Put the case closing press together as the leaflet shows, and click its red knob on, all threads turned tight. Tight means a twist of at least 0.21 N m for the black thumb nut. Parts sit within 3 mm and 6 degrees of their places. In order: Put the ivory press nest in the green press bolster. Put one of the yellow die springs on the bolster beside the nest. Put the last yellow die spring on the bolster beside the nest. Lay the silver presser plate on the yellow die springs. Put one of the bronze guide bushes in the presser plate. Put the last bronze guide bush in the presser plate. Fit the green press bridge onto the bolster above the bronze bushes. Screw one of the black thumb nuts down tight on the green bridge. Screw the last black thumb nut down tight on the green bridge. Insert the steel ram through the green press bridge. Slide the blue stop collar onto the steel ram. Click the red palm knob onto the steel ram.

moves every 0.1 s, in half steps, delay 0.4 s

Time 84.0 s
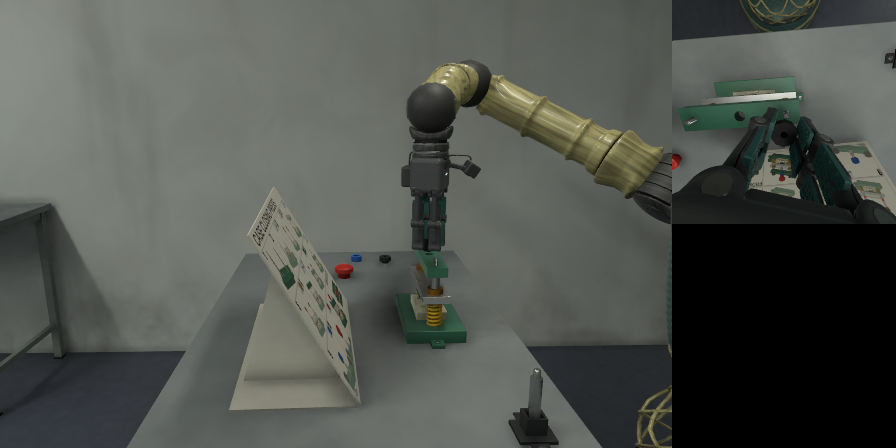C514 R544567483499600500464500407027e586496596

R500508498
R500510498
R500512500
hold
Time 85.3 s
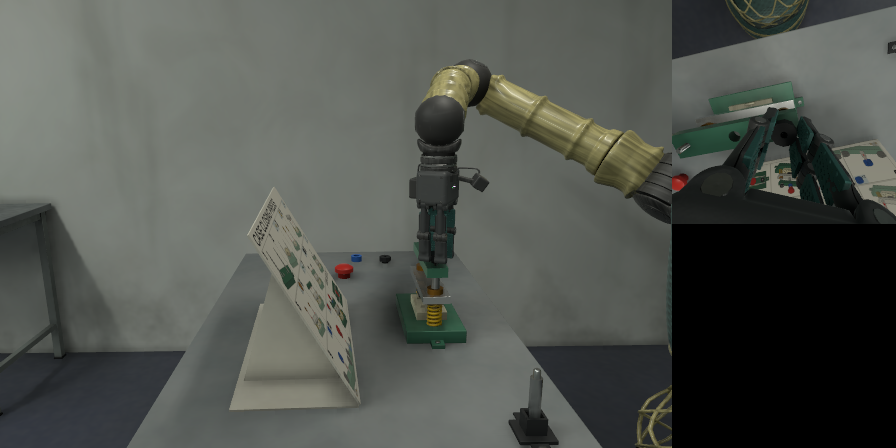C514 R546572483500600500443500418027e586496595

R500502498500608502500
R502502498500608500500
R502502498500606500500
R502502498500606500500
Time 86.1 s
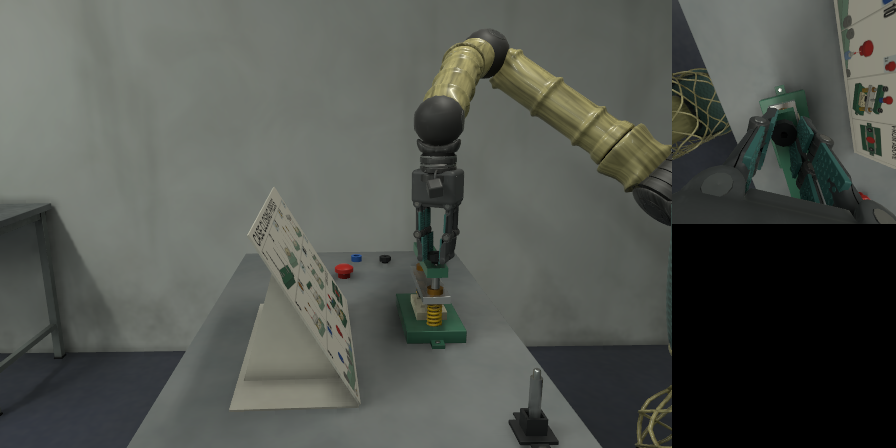C514 R546572483500600500420500560027e593479588

R503502496500608500500
R503502496500608500500
R503502496500606500500
R503502496500606500500
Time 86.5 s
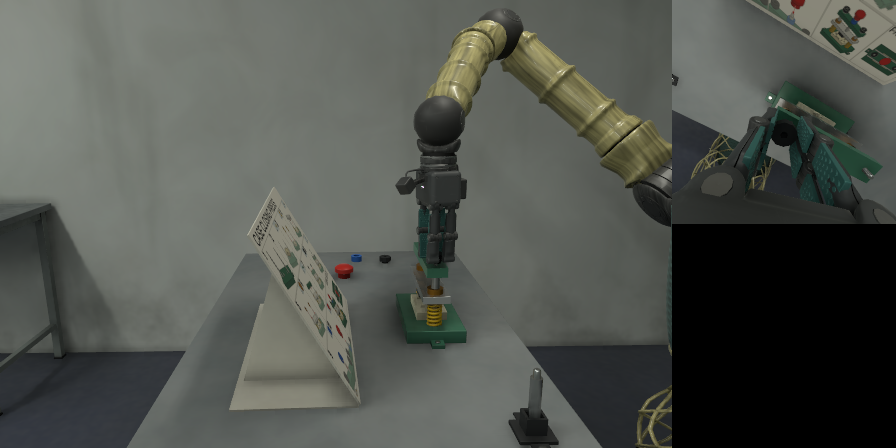C514 R546572483500600500498500600027e600466579

R503502496500606500500
R503502496500608500500
R503502496500608500500
R503502496500608500500
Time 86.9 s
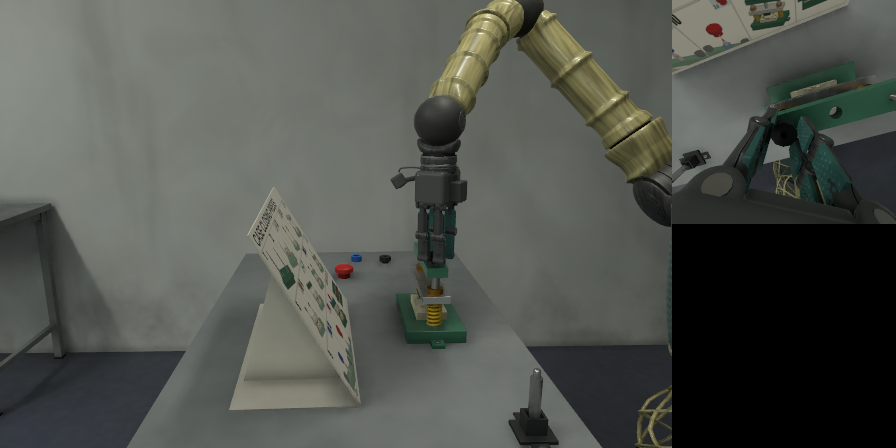C514 R546572483499600500564501577027e606457571

R503502495500606500500
R503502495500600500500
R503502495500566500500
R503502496500528500515
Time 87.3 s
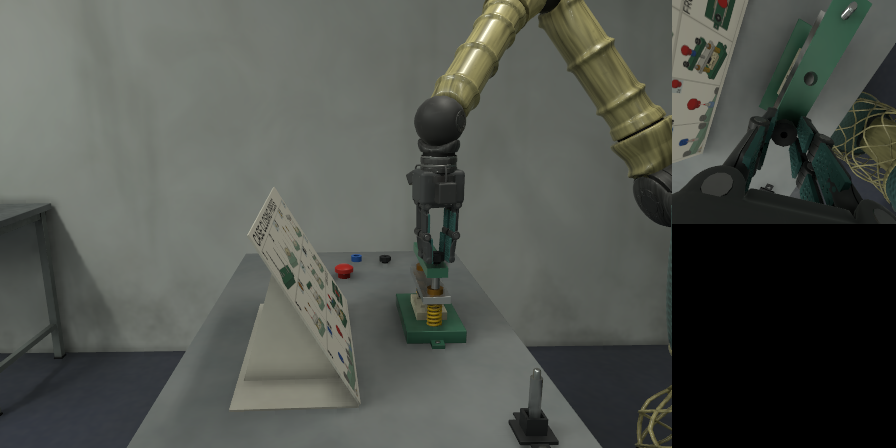C514 R546572483499600500600501507027e614446556

hold
hold
hold
hold
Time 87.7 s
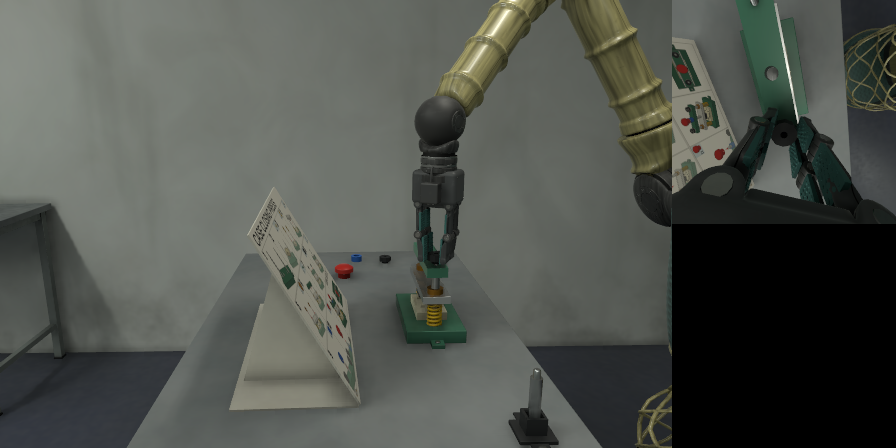C514 R546572483499600500586501449027e621439540

hold
hold
R500500498500454500500
R500500498500410500500
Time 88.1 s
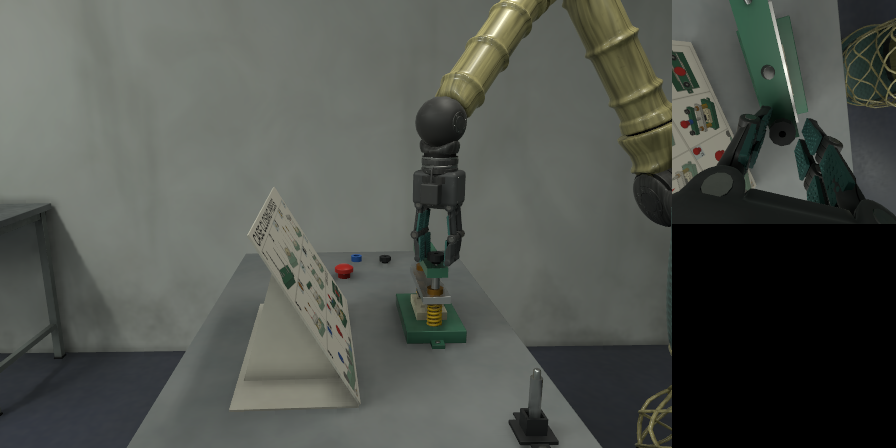C514 R547572483499600500586501448042e621439539

R498500502500394500500
R498500502500392500500
R500500498500392500500
R500500500500394500500
R500500502500394500500
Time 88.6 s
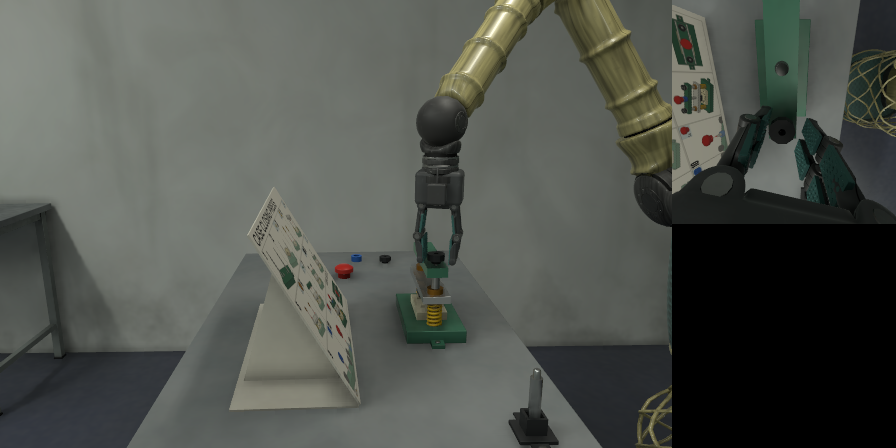C514 R547572482499600500598501479042e618442547

R500500500500392500500e466552558
R502502498500392500500
R502502498500392500500
R500500500500392500500
